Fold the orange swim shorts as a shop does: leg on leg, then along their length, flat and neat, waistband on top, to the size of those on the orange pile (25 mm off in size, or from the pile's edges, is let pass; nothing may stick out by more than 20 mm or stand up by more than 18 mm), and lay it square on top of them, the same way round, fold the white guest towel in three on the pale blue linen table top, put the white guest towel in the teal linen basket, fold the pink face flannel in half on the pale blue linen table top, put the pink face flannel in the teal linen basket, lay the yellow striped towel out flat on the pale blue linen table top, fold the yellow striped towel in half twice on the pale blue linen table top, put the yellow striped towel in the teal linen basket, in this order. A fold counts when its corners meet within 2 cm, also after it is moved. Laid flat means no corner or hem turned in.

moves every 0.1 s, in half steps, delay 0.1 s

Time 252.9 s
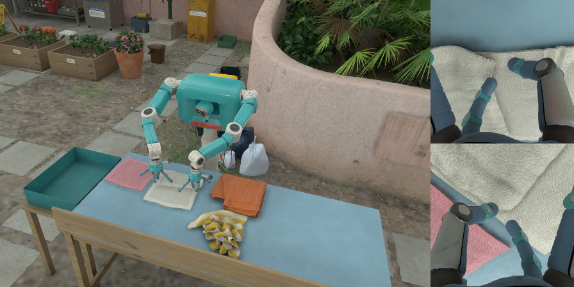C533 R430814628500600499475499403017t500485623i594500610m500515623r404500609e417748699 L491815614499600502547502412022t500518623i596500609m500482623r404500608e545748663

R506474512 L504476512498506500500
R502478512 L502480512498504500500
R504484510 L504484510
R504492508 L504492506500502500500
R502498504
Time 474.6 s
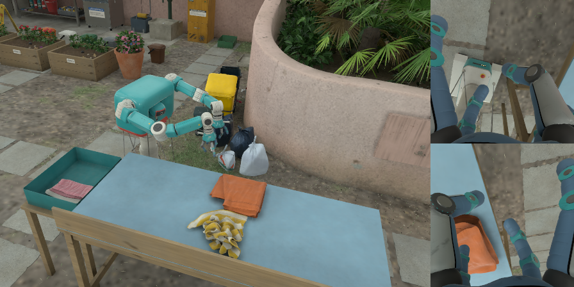C533 R513790675514599500594486531033t500465623i575500622m500512623r425500622e436757676 L527790718511599492561487422029t500509623i575500622m500467623r425500622e491751792

B559560475
B563559475
B565557474
B565556474
R500500502 B563555473
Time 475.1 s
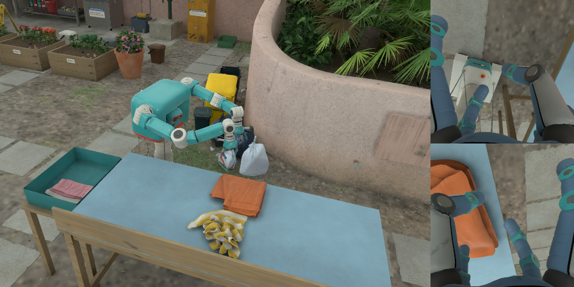C533 R545791659514599501594486531033t500465623i575500622m500512623r425500622e467757661 L558791702511599492561487422029t500509623i575500621m500467623r425500622e522752776

B560553473
B557552473
B551551473
B544550473
B536550473
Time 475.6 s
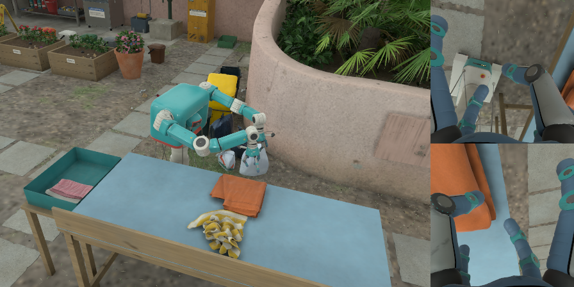C533 R575792644513599501594487531033t500465623i575500622m500512623r425500622e495758644 L589792687510599493561488422029t500509623i575500621m500467623r425500622e552752762

L485498518 B527549473
B517549475
B508549475
hold
L488494510
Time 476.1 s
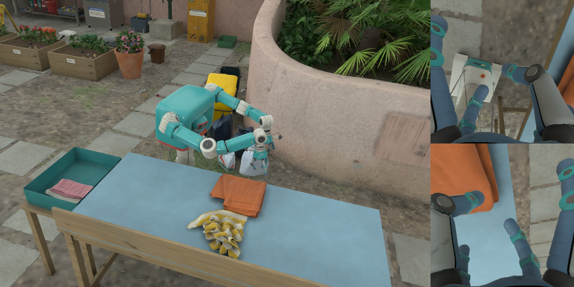C533 R583791637514599501595487529033t500465623i575500622m500512623r425500622e508757639 L597791679511599492559487421029t500509623i575500621m500467623r425500622e565752755

L492498506
hold
hold
R498498504
hold
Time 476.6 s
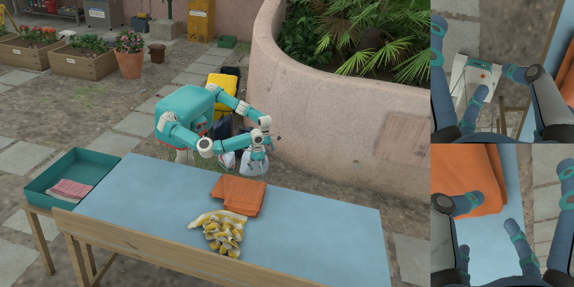C533 R580791635514599500595486527033t500465623i575500622m500512623r425500622e504757638 L595791677511599492558487419029t500509623i575500621m500467623r425500622e565752752

hold
B500500500
R500500502 B504500500
B513500507
B525500508
